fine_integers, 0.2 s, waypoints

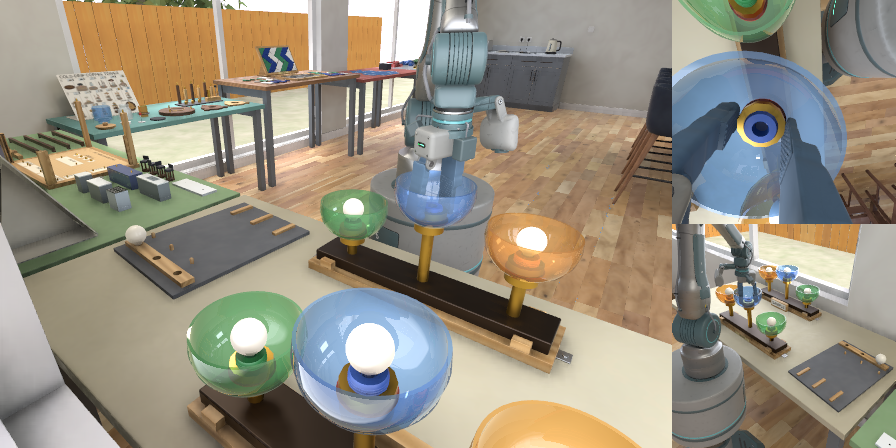R 249 312 196, -6 -1 -100, -100 0 6, 54. Base. Camera 737 805 484, -43 -79 -44, -88 47 1
24869,31160,19612,21848,-21892,-575,5428,0,0,0

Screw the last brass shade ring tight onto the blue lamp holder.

26044,33367,19612,10067,-29562,-993,4526,3,-1,-1
